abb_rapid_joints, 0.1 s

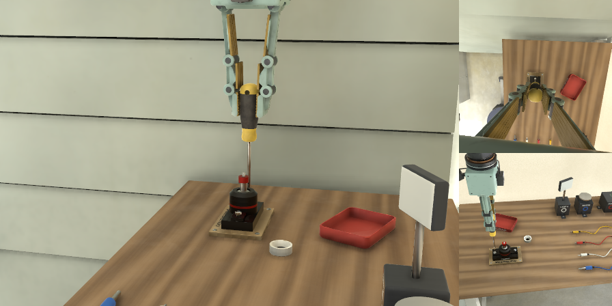R joints 30 41 87 0 52 156, 775 -427 1061, 0 0 -100, -10 -99 0, 30. Torso joints 161. Camera -237 -620 1234, 94 21 -25, 22 -98 0
MoveAbsJ [29.8,40.9,86.7,-0.2,52.4,156.3], vmax, fine, tool0;
g_MoveTo 30.3;
Set_torso [160.7];

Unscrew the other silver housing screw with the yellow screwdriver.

MoveAbsJ [29.8,41.2,86.9,-0.3,51.8,158.4], vmax, fine, tool0;
g_MoveTo 21.2;
